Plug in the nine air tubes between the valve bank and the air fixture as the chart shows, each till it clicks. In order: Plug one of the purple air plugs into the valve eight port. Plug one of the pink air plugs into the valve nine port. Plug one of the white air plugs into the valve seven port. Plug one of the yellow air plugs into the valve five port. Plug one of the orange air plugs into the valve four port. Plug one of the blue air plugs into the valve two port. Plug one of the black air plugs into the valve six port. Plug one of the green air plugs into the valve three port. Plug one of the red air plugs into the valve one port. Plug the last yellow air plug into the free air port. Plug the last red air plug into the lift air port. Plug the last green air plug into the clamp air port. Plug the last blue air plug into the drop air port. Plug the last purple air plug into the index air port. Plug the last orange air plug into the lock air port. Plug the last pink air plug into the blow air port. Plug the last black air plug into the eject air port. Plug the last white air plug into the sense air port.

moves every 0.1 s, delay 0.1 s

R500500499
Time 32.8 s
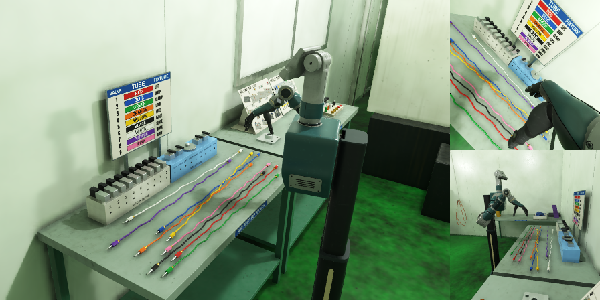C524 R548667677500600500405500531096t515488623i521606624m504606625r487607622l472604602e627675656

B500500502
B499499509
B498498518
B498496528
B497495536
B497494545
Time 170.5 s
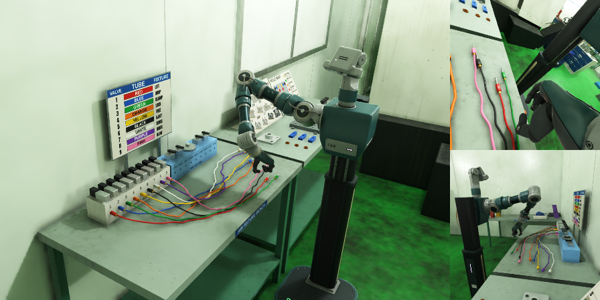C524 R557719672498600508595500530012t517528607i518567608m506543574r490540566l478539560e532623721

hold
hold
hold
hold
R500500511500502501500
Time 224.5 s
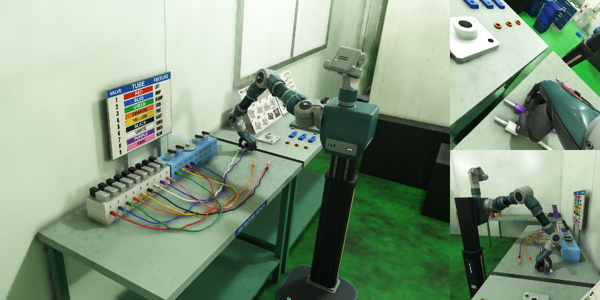C524 R542740780487598512595516474012t518528607i518566608m506543574r490540566l478539560e561624745

hold
hold
hold
Rt500505500i500495500
hold
Ri500494500
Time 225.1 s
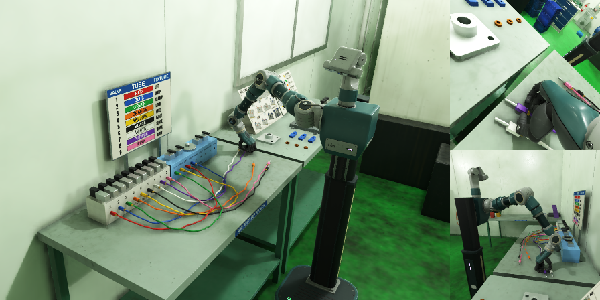C524 R542742780487598513595516474010t518529607i518565608m506543574r490540566l478539560e560625745

Rt500497500i501494500
Ri501494500
Ri501494500
Ri501494499
Rt500503498i500497498
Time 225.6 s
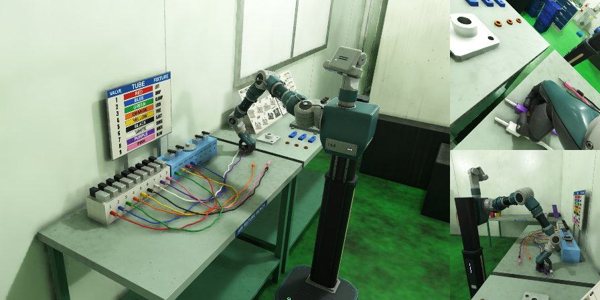C524 R542742780487598513595516474006t517529607i519556609m506543574r490540566l478539560e560625745

Rt500506498i500497498m500500498r500500498l500500498
Rt501507497i501496497m500500497r500500497
R501497499i501493496m500500497l501500497
R501493498t500505497m500500497r500501498
R499486495500498500500t500505497i502491495r500501498l500501498
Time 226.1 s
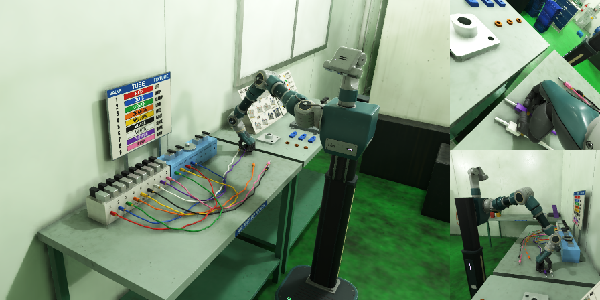C524 R542742780487598513595516474004t518532607i519557609m507543572r490540564l478539558e560625745

R495478489500494500500
R489471479501488500500t499506495i502490494m500500498r500500498l500501498
R482467468501482500500e496469486
R476471459501478500500t499508495i501489494e493472484
R471482452501476500500e487481482
